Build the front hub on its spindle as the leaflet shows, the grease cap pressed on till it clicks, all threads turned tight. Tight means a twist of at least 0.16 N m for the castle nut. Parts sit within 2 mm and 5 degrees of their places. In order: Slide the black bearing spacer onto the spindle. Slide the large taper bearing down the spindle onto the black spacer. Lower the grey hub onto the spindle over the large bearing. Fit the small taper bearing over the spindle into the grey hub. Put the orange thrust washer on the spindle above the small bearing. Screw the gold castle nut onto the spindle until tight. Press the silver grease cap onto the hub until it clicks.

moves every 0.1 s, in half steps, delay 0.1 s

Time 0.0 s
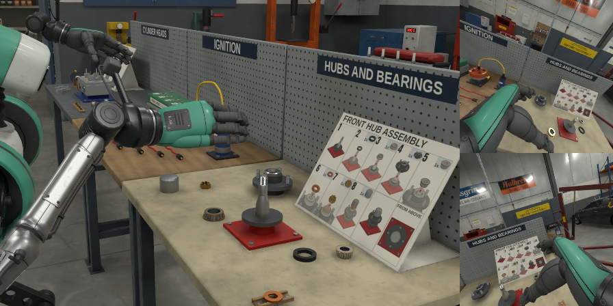C517 R489556474531544584593466484096t515488623i521606624m504606625r487607622l472604602e421589372 L418539610567554449437504422096t515512623i521394624m504394625r487393622l472396602e343596614

hold
Lm500502500
Li498500500m500519499r500511501l500502501
Li496500500m500544485r500542494l502524507
Li495500500m502556462r502564467l506554496
Lm502542456r503552448l507562468
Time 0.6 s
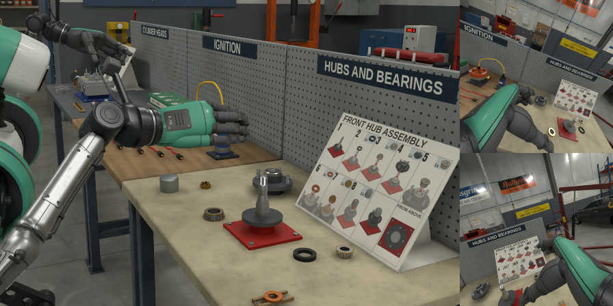C517 R489556474531544584593466484096t515488623i521606624m504606625r487607622l472604602e421589372 L418539610567554449437504422086t515512623i518395624m504427618r487421620l473410608e343596614

Li498500500m502519468r502525456l504539454
Ll502512462
Lm500501494r500500495
Lm500500495r500499495l501499494
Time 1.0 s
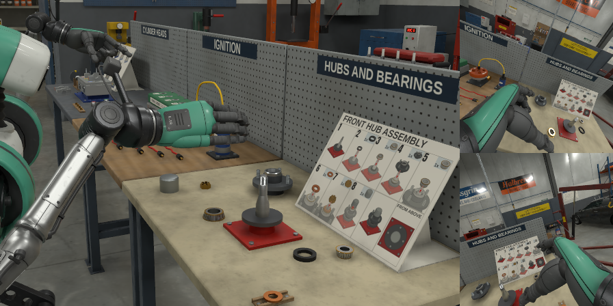C517 R489556474531544584593466484096t515488623i521606624m504606625r487607622l472604602e421589372 L418539610567554449437504422071t515512623i516395624m506457579r490461571l478461563e343596614

Rm500498500 Lr500500498
Ri498500500m500481499r500489501l500498501 Lr500500498l500500499
Ri496500500m500456485r500458494l502476507 Lr500500498
Ri495500500m502444462r502436467l506446496 Lr500500498
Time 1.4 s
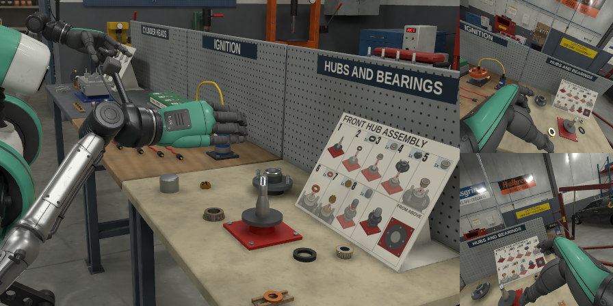C517 R489556474531544584593466484096t515488623i520606624m504595625r487600622l472603603e421589372 L418539610567554449437504422072t515512623i516395624m506457574r490460568l479461560e343596614

Rm502458456r503448447l507438468
Ri498500500m502481468r502475456l504461454 Lr500500499
Rl502488462
Rm500499493
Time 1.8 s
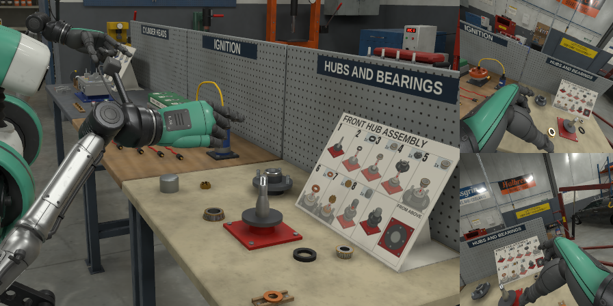C517 R489556474531544584593466484071t515488623i516604624m506544580r490539572l478538570e421589372 L418539610567554449437504422072t515512623i516395624m506457574r490460566l479461560e343596614

Rm500500495r500501495l501501494
Rl500500498 B501504499
B505513497
B510527493
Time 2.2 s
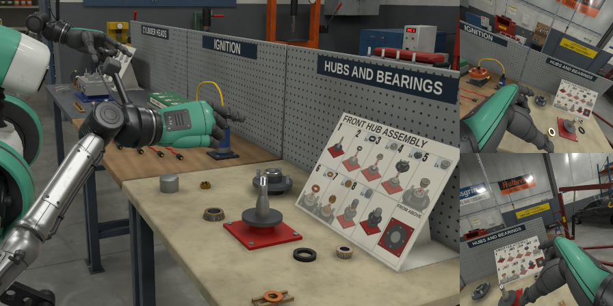C517 R489556474531544584593466484072t515488623i516605624m506544574r490540567l479539560e421589372 L418539610567554449437505422072t515512623i516395624m506457574r490460566l479461560e344596614

B516540490
B520551488
B522558486
B523561485
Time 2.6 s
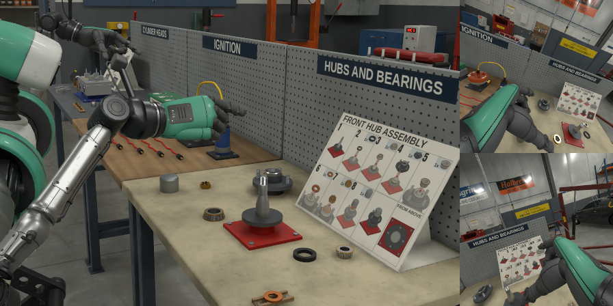C517 R490556489533544583592466481072t515488623i516605624m506544574r490540567l478539560e420590386 L423539627566554447435504424072t515512623i516395624m506457574r490460566l479461560e348596630

B523560485
B522556486
B519549488
B515538490
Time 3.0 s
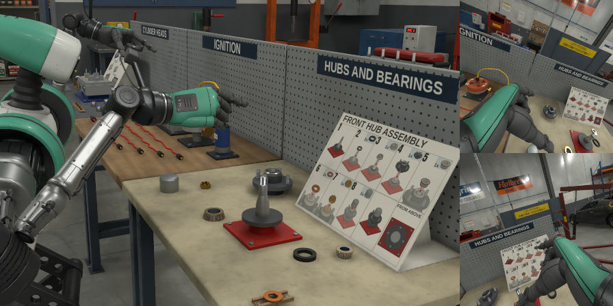C517 R492556510537545582591466478072t515488623i516605624m506544574r490540567l478539560e417589410 L431539651563553444432504427072t515512623i516395624m506457574r490460566l479461560e356596656

B510526494
hold
hold
hold
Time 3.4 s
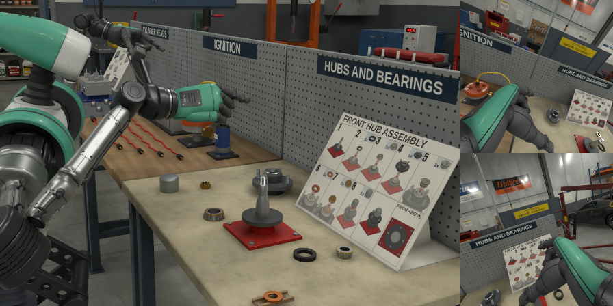C517 R493556519538545581591466476072t515488623i516605624m506544574r490540567l478539560e417589421 L434540660562553443431504428072t515512623i516395624m506457574r490460566l479461560e360596669

hold
hold
hold
hold
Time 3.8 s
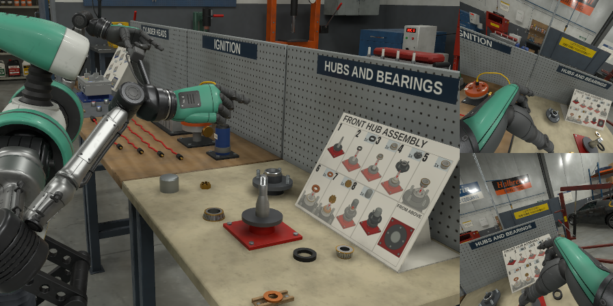C517 R493556517538544581591466476072t515488623i516605624m506544574r490540567l478539560e417589421 L434539659563554443431504428072t515512623i516395624m506457574r490460566l479461560e360596668

hold
hold
hold
hold
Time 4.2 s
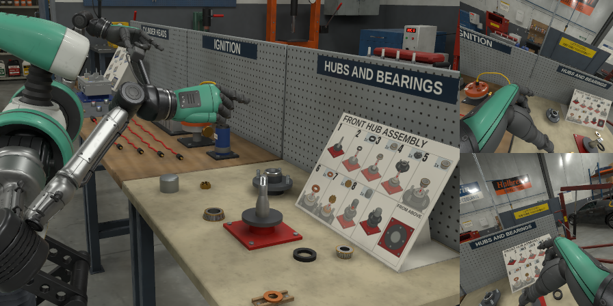C517 R493556517538544581591466476072t515488623i516605624m506544574r490540567l478539560e417589421 L434539659563554443431504428072t515512623i516395624m506457574r490460566l479461560e360596669

hold
L502502499
L508506499
L517512500499500503500
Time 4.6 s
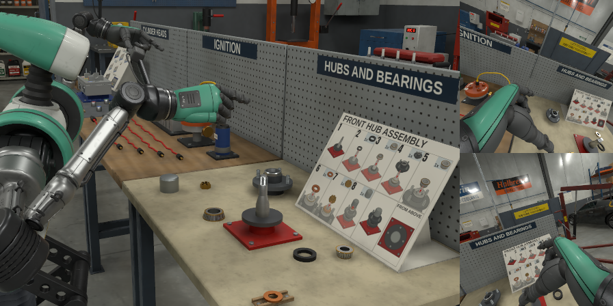C517 R493556517538544581591466476072t515488623i516605624m506544574r490540567l478539560e417589421 L434539659563554443431504428072t515512623i516395624m506457574r490460566l479461560e360596669

L526516501497502503500e511506500
L532522501498502505500e515508501
L540528498500502504500e517512500
L545534494500504506500e517512500
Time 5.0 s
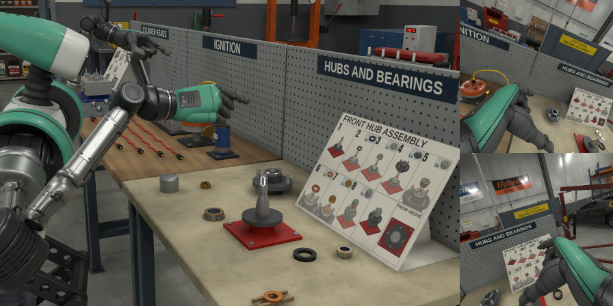C517 R493556517538544581591466476072t515488623i516605624m506544574r490540567l478539560e417589421 L440543659560554442430501429072t515512623i516395624m506457574r490460566l479461560e362597669

L552540489498504507500e521514499
L557544487498506507500e527516499
L563550481500506506500e525518497
L567554473500508506500e531516497
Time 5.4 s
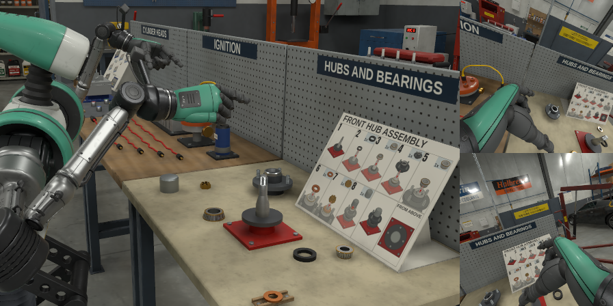C517 R493556517538544581591466476072t515488623i516605624m506544574r490540567l478539560e417589421 L451552657556557439427497431072t515512623i516395624m506457574r490460566l479461560e366600668

L570558465501510508500e533516496
L571560457503510508500e535516496
L572562448505512509500e541514496
L571564438507514508500e543516495
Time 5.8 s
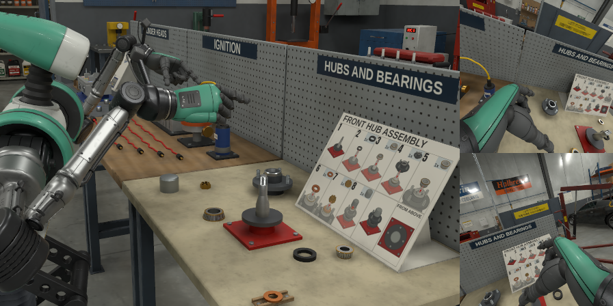C517 R493556517538545581591466476072t515488623i516605624m506544574r490540567l478539560e417589421 L465564650548561437423494436072t515512623i516395624m506457574r490460566l479461560e372603668

L570564429507516506500e542514493
L565566421508518505500e541512491
L558566415510520505500e543510490
L551566409513520506500
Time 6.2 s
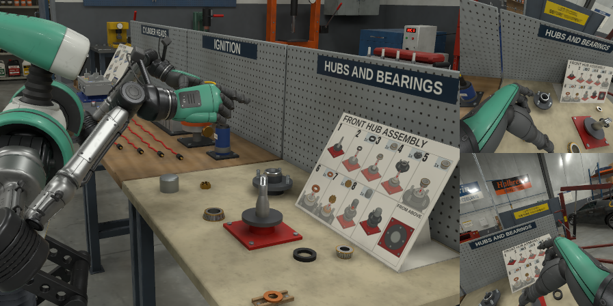C517 R493556517538545581591466476072t515488623i516605624m506544574r490540567l478539560e417589421 L479578635537567435416493446072t515512623i516395624m506457574r490460566l479461560e381605667

L546566406513520506500
L541564402514520503500e543502490
L532562401515522501500e541500489
L522560404515522501500e537496491
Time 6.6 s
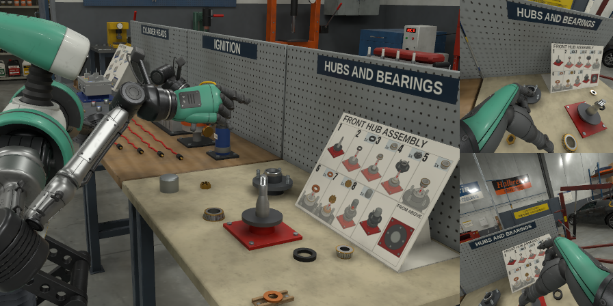C517 R493556517538545581591466476072t515488623i516605624m506544574r490540567l478539560e417589421 L488592616525574438410494457072t515512623i516395624m506457574r490460566l479461560e390606665

L515558409515522501500e537496491
L509558414515522501500e535494491
L503556420515522501500e533496490
L499552428515520501500e529492491
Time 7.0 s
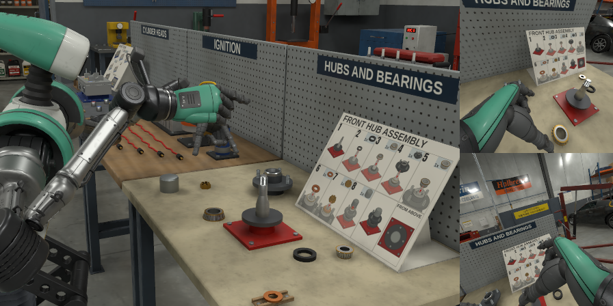C517 R493556517538545581591466476072t515488623i516605624m506544574r490540567l478539560e417589421 L491604598514581443404497472072t515512623i516395624m506457574r490460566l479461560e398606663

L495546436515518499500e527490492
L493542445513516500500e523490494
L492538454511514500500e519492495
L492532462508512499500e516492496
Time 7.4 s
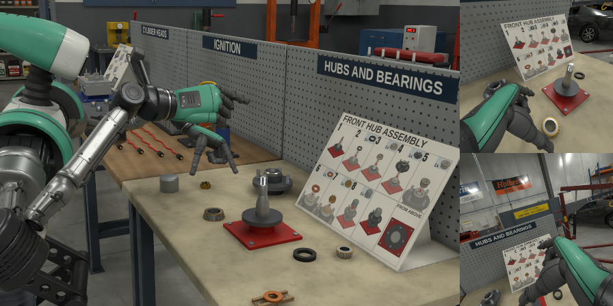C517 R493556517538544581591466476072t515488623i516605624m506544574r490540567l478539560e417589421 L490614586507586450401499484072t515512623i516395624m506457574r490460566l479461560e404604661

L491526469508510499500e511494496
L492520477506508500500e509496497
L494512485e506496498
L497508492502502499500
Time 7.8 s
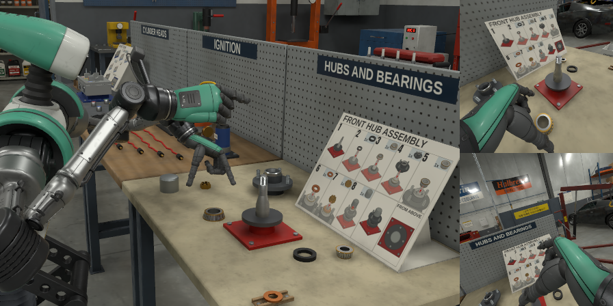C517 R493556517538544581591466476072t515488623i516605624m506544574r490540567l478539560e417589421 L488619580504589454400500491072t515512623i516395624m506457574r490460566l479461560e407603660

hold
hold
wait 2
R499498503505498502500
R496496508514494508500
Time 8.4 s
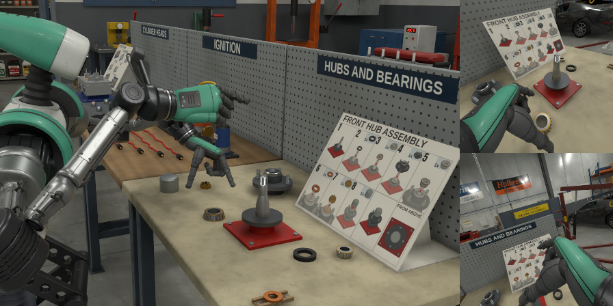C517 R493556517538544581591466476072t515488623i516605624m506544574r490540567l478539560e417589421 L488620579505589455400500491072t515512623i516395624m506457574r490460566l479461560e407602660

R492492514525490514500
R490488519535488519500
R489482521546484528500
R487474522558478536500
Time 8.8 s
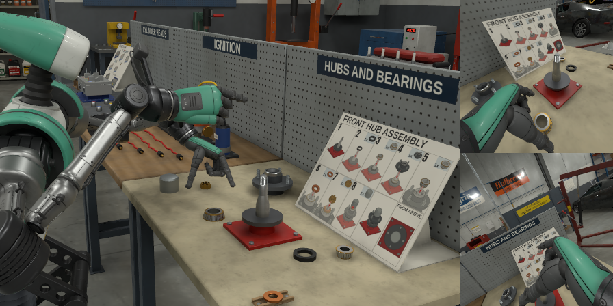C517 R491554521527531591596481478072t515488623i516605624m506544574r490540567l478539560e417590421 L488620579505589455400500491072t515512623i516395624m506457574r490460566l479461560e407602660

R486464520569474543500
R485452516578472550500e512528508
R490442508587468557500e512528508
R496434495597464567500
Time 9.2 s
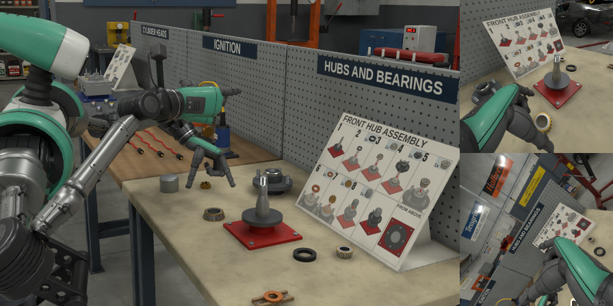C517 R487544525506488599598520496072t515488623i516605624m506544574r490540566l478539560e418594422 L488620579505589455400500491072t515512623i516395624m506457574r490460566l479461560e407603660

R509428478606462574500
R522426462611458581500
R540432447615456586500
R561446433621452592500
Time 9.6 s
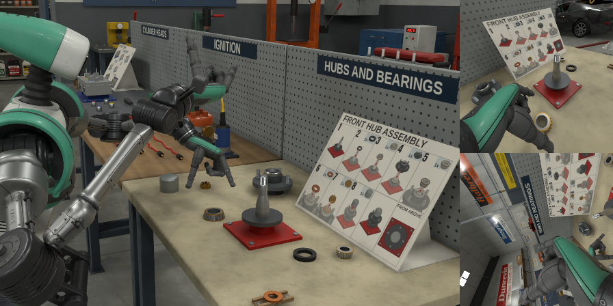C517 R490527518507425566570551550072t515488623i516605624m506544574r490540566l478539560e421599425 L488620579505589455400500491072t515512623i516395624m506457574r490460566l479461560e407602660

R580468422627448596500
R602496418631446601500
R621530423635444606500
R633568438638444609500
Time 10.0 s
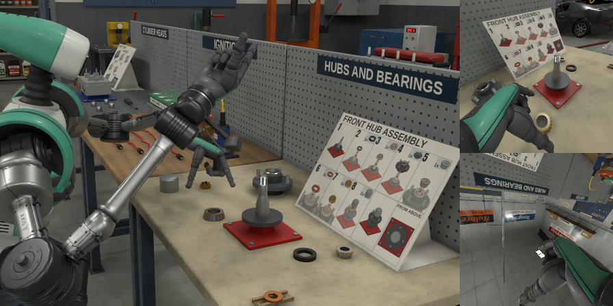C517 R510522500556417500515510598072t515488623i516605624m506544574r490540566l478539560e426605429 L488620579505589455400500491072t515512623i516395624m506457574r490460566l479461560e407602660

R637606462641448610500e539520530
R630636488638456609500e542514532
R614656513631466605500e543508531
R592666534621476602500e542502532
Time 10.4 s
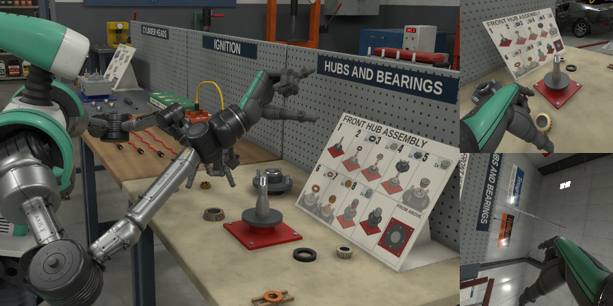C517 R539547493598496482509427568072t515488623i516605624m506544574r490540566l478539560e434608435 L488620579505589455400500491072t515512623i516395624m506457574r490460566l479461560e407602660

R567668550611486598500e541498530
R541662559600498593500e539494530
R520656565588506589500e538492529
R504638563574512584500e536488527
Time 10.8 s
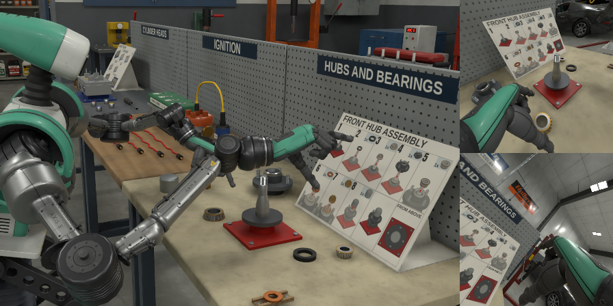C517 R551583505577562513562422507072t515488623i516605624m506544574r490540566l478539560e442609441 L488620579505589455400500491072t515512623i516395624m506457574r490460566l479461560e407603660

R489624557561518578500e531488525
R479606548549522569500e528488524
R475590541539522560500e524488519
R473574531529520551500e521490516
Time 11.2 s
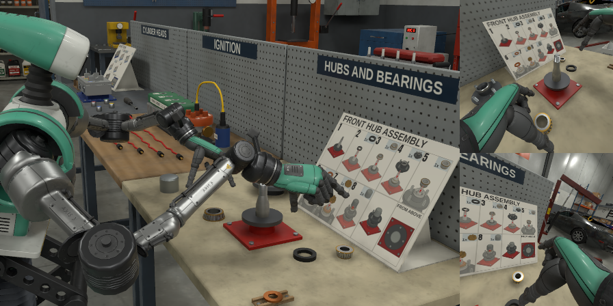C517 R547609517541583537591467473072t515488623i516605624m506544574r490540566l478539560e448606446 L488620579505589455400500491072t515512623i516395624m506457574r490460566l479461560e407602660

R477556524521518539500e516492513
R480542516514514531500e513492512
R484526510508510521500e510494509
R491514505504506511500e506496504
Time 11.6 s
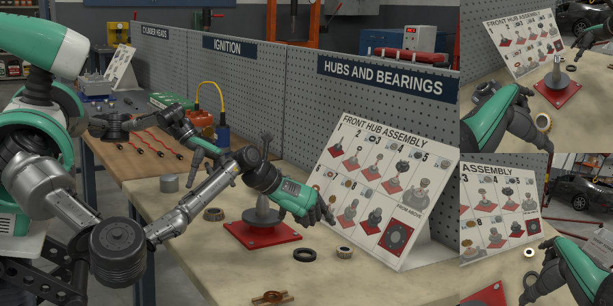C517 R542620521523586545591497460072t515488623i516605624m506544574r490540566l478539560e452605449 L488620579505589455400500491072t515512623i516395624m506457574r490460566l479461560e407602660

hold
hold
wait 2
R499518498t500501500i500499500
R501538497t500506502i499494502
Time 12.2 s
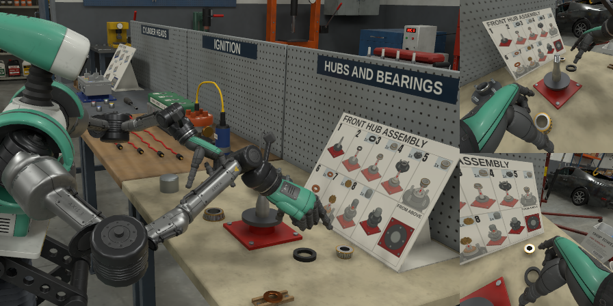C517 R541621522521586546591500458072t515488623i516605624m506544574r490540566l478539560e452604450 L488620579505589455400500491072t515512623i516395624m506457574r490460566l479461560e407603660

R501554497t500511501i500489501
R501552497t500515501i500485501
R501548497498500501500t500511502i500489502m500500499r500500499l501500499
R500540496t500499500i500501500m501500500l501500500
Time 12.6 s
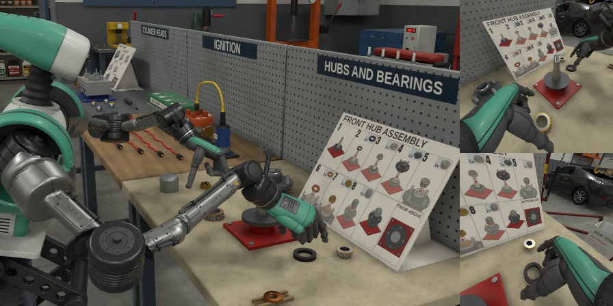C517 R542630521521586546591500458055t515499625i515594626m506544574r490540566l478539560e450607449 L488620579505589455400500491072t515512623i516395624m506457574r490460566l479461560e407603660

R501524497t500501499i500499499
Rt500498499i500501499m500500501
Rt500501499i500498499
Rt500506500i500493500m499500500
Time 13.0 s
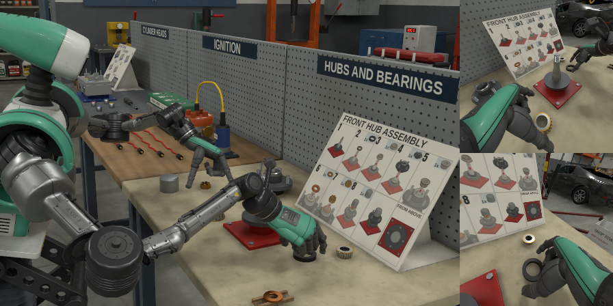C517 R542636521521587545591500458051t515501625i515591625m506544574r490540566l479539559e450609449 L488620579505589455400500491072t515512623i516395624m506457574r490460566l479461560e407603660

Rt500523500i501476499m500500497r500501498l500500498
Rt500501500i500499500m500500499r500500501l500500501
Rt500496500i500507500m500500501r500500501l500500501
Rm500500502r500500501l500500501
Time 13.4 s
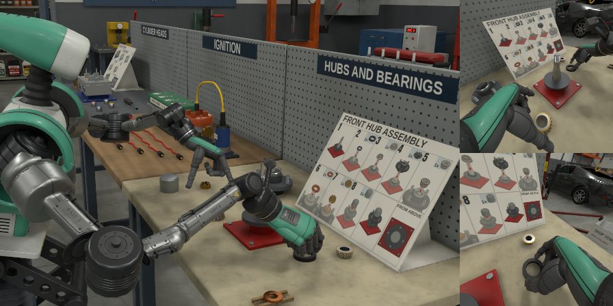C517 R542636521521587545591500458035t515512625i516579626m506544573r490540566l479539559e450609449 L488620579505589455400500491072t515512623i516395624m506457574r490460566l479461560e407603660

Rm500500501
hold
R500504500
R501508502502502499500
R499512503
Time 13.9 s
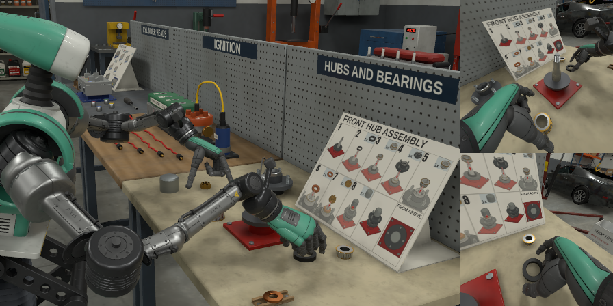C517 R542636521521587545591500458047t515504625i515589626m506544574r490540566l479539560e450609449 L488620579505589455400500491072t515512623i516395624m506457574r490460566l479461560e407603660

R498510501
R500510500
R500512500
R500512500
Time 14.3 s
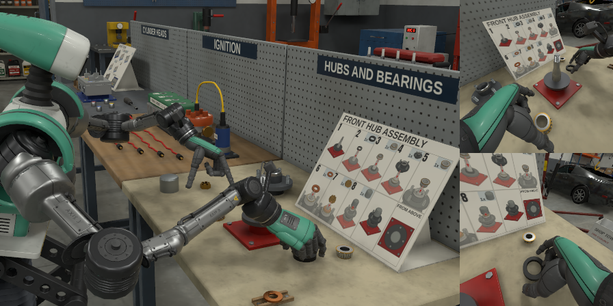C517 R542639521522586545590500457047t515504625i515589626m506544574r490540566l479539560e449610449 L488620579505589455400500491072t515512623i516395624m506457574r490460566l479461560e407603660

R500512500
R500510500
R498498501
hold
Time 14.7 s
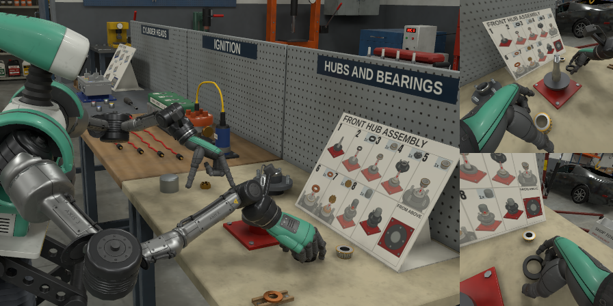C517 R542640521521586546591500457047t516504625i516589626m506544574r490540566l479539560e449611450 L488620579505589455400501491072t515512623i516395624m506457574r490460566l479461560e407603660

Rt498500499i499500500
Rt499500500
hold
hold
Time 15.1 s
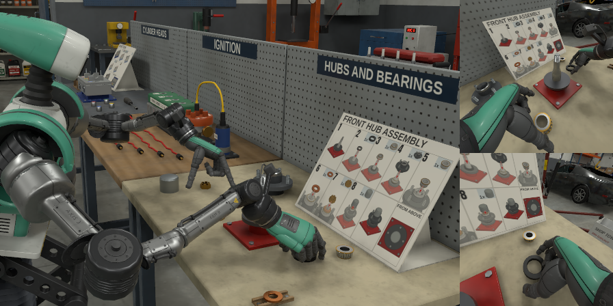C517 R542640521521586545590500457047t515504624i515589625m506544574r490540566l479539560e449611450 L488620579505589455400500491072t515512623i516395624m506457574r490460566l479461560e407603660

R500502500t500504500i500496500
R500504500t500510500i500491500
Rt500510500i500489500
Rt499510500i500490500
Rt499499500i500499500
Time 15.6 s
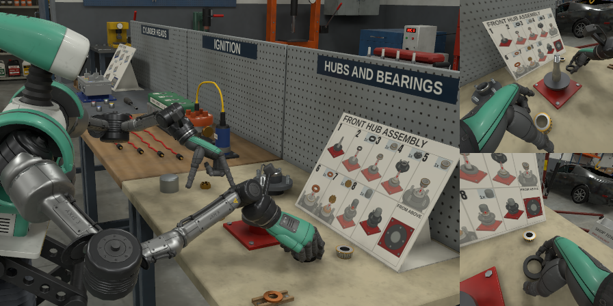C517 R542640521522586546590500457038t516510625i515582626m506544574r490540566l479539560e449611450 L488620579505589455400501491072t515512623i516395624m506457574r490460566l479461560e407603660

Rt500503500i501496500m500500499r500500499l500500499
Rt500507499i501492499m500500497r500500497l501500497
R500504500t500510499i501489499
Rm500500497r500500497
Rt499513498i501487498m500500497r500500497l501500497
Ri501487498m500500497
Rm500500497r500500497
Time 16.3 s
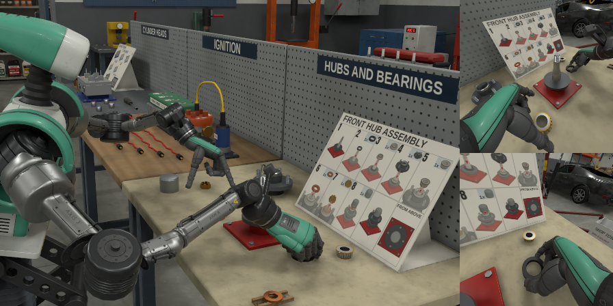C517 R542640521522586546590500457032t516514624i515577625m506544570r490540562l479539556e449611450 L488620579505589455400500491072t515512623i516395624m506457574r490460566l479461560e407603660

Ri501487498m500500497r500500497l500500498
hold
R500500500m500500497r500501497l500501498
R498480501
R497456503501498502500t500513499m500500497l500501499
R495424508
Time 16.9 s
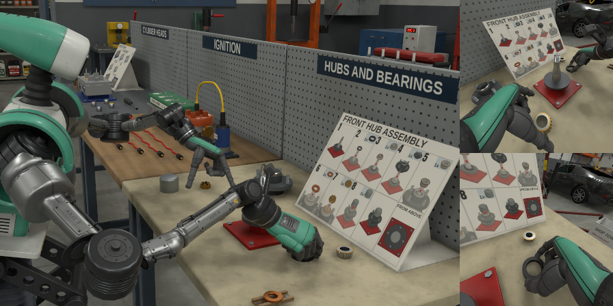C517 R542639521521587545590500457031t515514624i515577625m506544565r490541558l479540552e449611450 L488620579504589455400500491072t515512623i516395624m506457574r490460566l479461560e407603660

R488406515500496500500t502513499m500501498r499501499l500501499
R485394523
R482392526500496500500e526466514
R481390528500494500500r500502499e530462517
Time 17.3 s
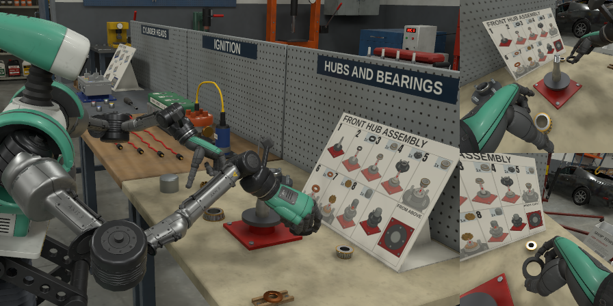C517 R540622524520586546591500459032t516514625i515577625m506545563r490541557l478541551e452606451 L488620579505589455400500491072t515512623i516395624m506457574r490460566l479461560e407603660

R479390529500494500500e532462522
R472398540500494500500e532466529
R465410549500492500500
R453442569500488500500
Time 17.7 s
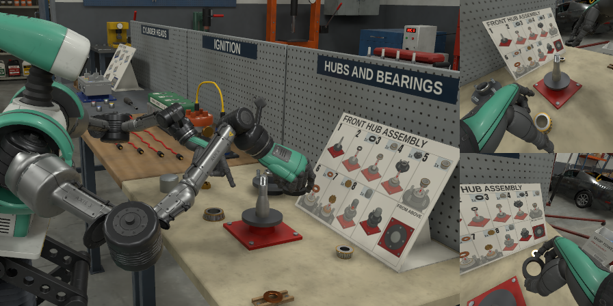C517 R535600530519586547593500462032t516514625i515577625m506545563r490543556l478541551e458599455 L488620579504589455400500491072t515512623i516395624m506457574r490460566l479461560e407603660

R444472580500486500500
R441498584501486502500
R448510573501488502500
R463524550500490500500
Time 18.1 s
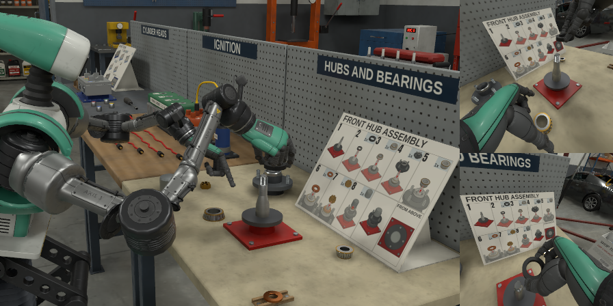C517 R525593545515586548596500470032t516514625i515577625m506545563r490543556l478541551e463597463 L488620579505589455400500491072t515512623i516395624m506457574r490460566l479461560e407603660

R480528527
R493520509
R498506501
hold
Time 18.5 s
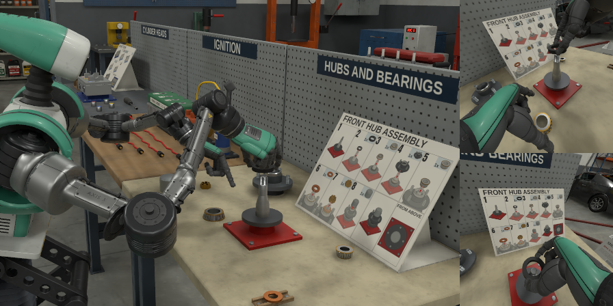C517 R519598552513587549597500475032t516514625i515577625m506545563r490543556l478541551e463600466 L488620579504589455400500491072t515512623i516395624m506457574r490460566l479461560e407603660

hold
R502520499e495502491
R503542497
R501564497
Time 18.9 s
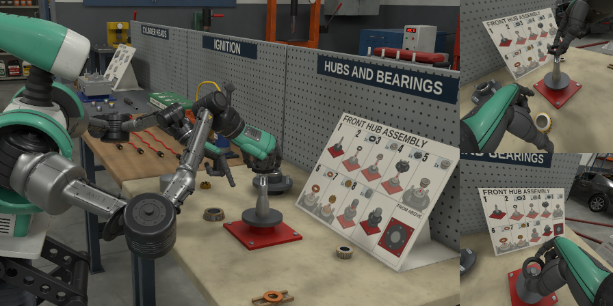C517 R520599552513586549597500475032t516514625i515577625m506545563r490543556l478541551e463600465 L488620579505589455400500491072t515512623i516395624m506457574r490460566l479461560e407603660

R501572497
R500576500
R500572500
R498558501
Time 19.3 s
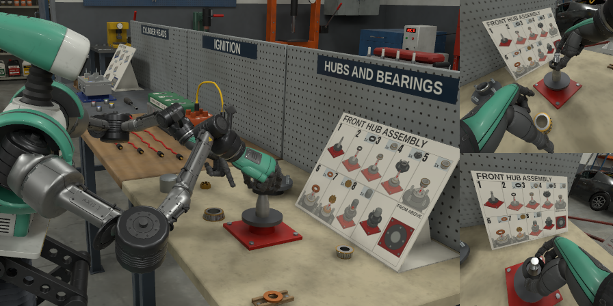C517 R520613552512586549597500475032t516514625i515577625m506545563r490543556l478541551e459606462 L488620579504589455400500491072t515512623i516395624m506457574r490460566l479461560e407603660

R499546498
R499536498
R499532498e493506492
R500524500
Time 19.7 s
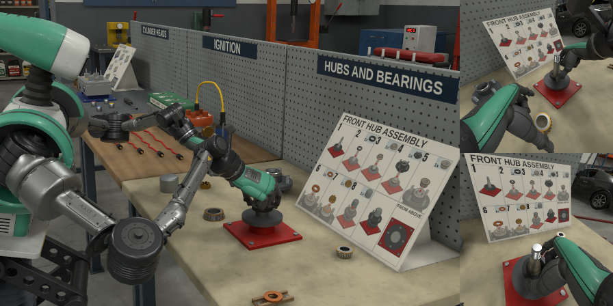C517 R520624552512586549597500475032t516514625i515577625m506545563r490543556l478541551e456610461 L488620579505589455400500491072t515512623i516395624m506457574r490460566l479461560e407603660

R500518500
R498510501
hold
hold
